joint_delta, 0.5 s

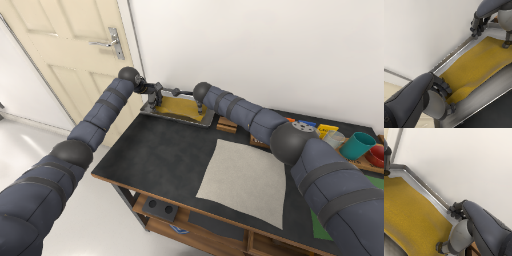R joints 76 -4 -86 42 32 -53 64, 762 44 30, 24 0 -97, 97 0 24, 73, tips 15 3 124, 21 90 125, 4 90 125, -13 90 122, -28 92 108. L joints 57 23 -32 58 41 -68 -1, 733 250 23, -2 0 -100, -97 24 1, 24, tips 15 -27 124, 21 -67 125, 4 -67 125, -13 -67 121, -28 -69 109. Torso joints 609. Base. Head 7 46. Camera 130 10 522, 69 8 -72, 12 -99 0

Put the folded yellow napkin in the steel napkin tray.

R497499498498496503504502t500499500i500500500m500500500r500499500l500500501 L500500500499500502499485t500494501i500509500m500511500r500510500l500510500 B500500500
